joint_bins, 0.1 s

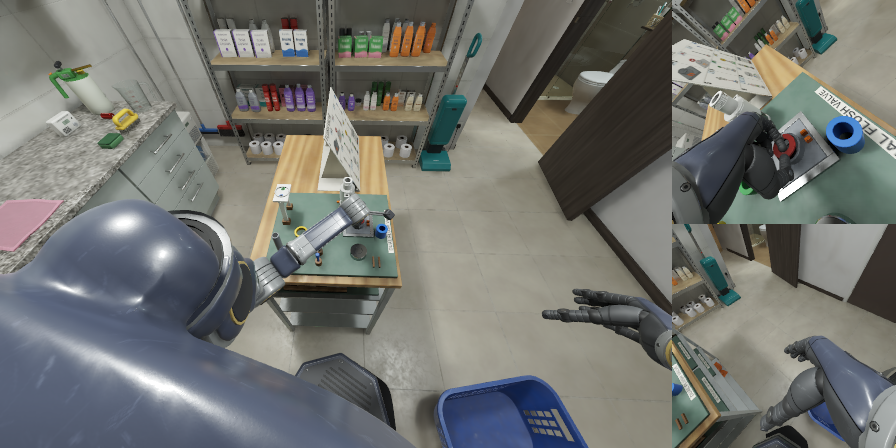R joints 67 35 -47 125 43 -104 62, 436 -262 301, 17 57 -80, 79 -57 -23, 96, tips 15 -12 123, 21 106 124, 4 106 125, -13 107 122, -28 104 102. L joints 37 28 -56 78 -3 -66 46, 572 235 52, 0 0 -100, -91 -41 0, 0, tips 17 -36 106, 19 -55 109, 6 -44 65, -10 -42 58, -22 -41 53. Torso joints 733. Head 32 53. Camera 102 32 726, 50 32 -80, 53 -85 -1

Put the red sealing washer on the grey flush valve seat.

128 128 128 128 128 128 128 255 128 128 128 128 128 128 128 128 128 128 128 128 128 128 128 133 123 128 130 125 136 128 1 128 128 128 128 128 128 128 128 128 128 128 128 128 128 128 128 128 128
